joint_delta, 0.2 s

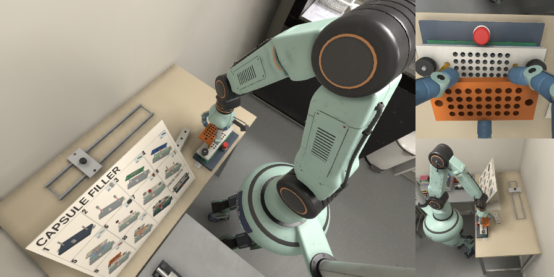R joints 63 11 137 11 29 -88, 143 -289 121, 1 0 -100, 97 26 1, 67, tips 0 -40 146, 34 17 146, -40 23 147. Torso joints 303. Base. Camera 335 93 812, -19 -45 -87, -98 17 13

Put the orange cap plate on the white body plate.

R517507533515468481485t500506499i490500498m515492497 B500500500
